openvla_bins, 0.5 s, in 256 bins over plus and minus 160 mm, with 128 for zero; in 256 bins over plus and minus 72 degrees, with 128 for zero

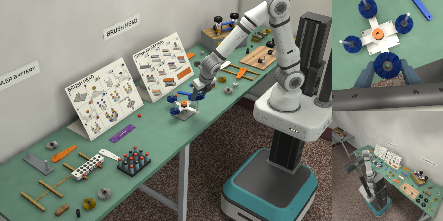R 159 -72 1994, -20 61 77, 81 -34 48, 51. Base. Camera 1239, 0 -82 -58

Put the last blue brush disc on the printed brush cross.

128 137 134 128 128 128 108 128 128 128
